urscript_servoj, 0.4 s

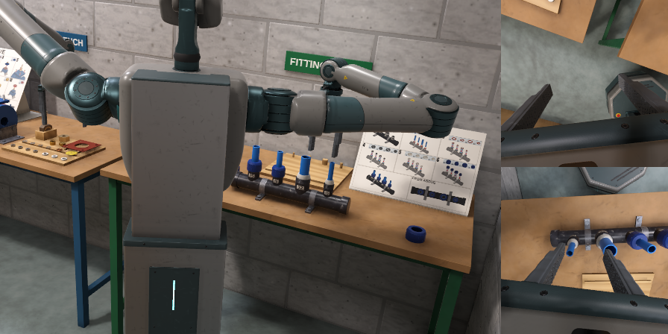R joints 83 93 -66 142 -76 99 89, 316 -433 212, 1 0 -100, 62 78 1, 74. L joints -41 132 20 101 119 -60 26, 569 447 179, 0 0 -100, 0 -100 0, 128. Torso joints 679. Base. Camera -1213 -61 717, 93 -9 -35, -6 -99 8
servoj([1.4508, 1.6267, -1.1542, 2.4871, -1.3332, 1.7362, 1.5558]) # right
rq_move(108) # right
servoj([-0.7117, 2.2978, 0.3568, 1.7691, 2.0697, -1.0392, 0.4486]) # left
rq_move(0) # left
set_torso([0.679])
set_base([0.000, 0.000, 0.0000])

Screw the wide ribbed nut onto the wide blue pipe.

servoj([1.4707, 1.9794, -1.3376, 2.4069, -1.4444, 1.6334, 0.4799]) # right
servoj([-0.7135, 2.2997, 0.3577, 1.7669, 2.0706, -1.0400, 0.4480]) # left
set_base([0.000, 0.000, 0.0003])
